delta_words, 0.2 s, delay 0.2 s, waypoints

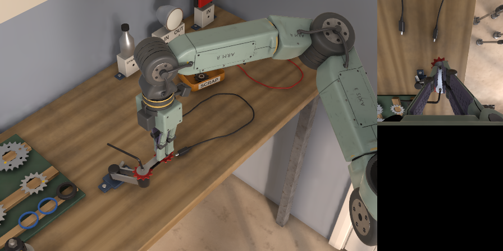R -61 838 729, 0 100 0, 73 0 -69, 7. Camera 940, 0 72 69, 100 0 0

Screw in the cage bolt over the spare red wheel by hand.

R right 1 down 2 near 2 ccw 11 open 10
